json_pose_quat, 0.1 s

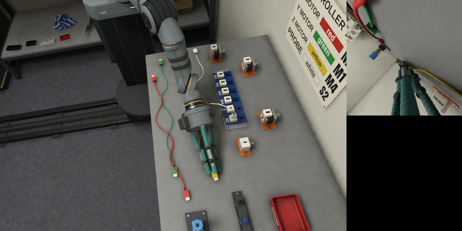R 846 299 22, 94 11 -33, -33 -4 -94, 19. Camera 1068 222 774, -51 -3 -86, 13 99 -11
{"arm": {"position": [0.846, 0.299, 0.022], "rotation": [0.433, -0.610, 0.542, -0.383], "gripper": 0.019}}

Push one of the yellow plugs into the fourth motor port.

{"arm": {"position": [0.831, 0.302, 0.051], "rotation": [0.428, -0.628, 0.524, -0.385], "gripper": 0.007}}
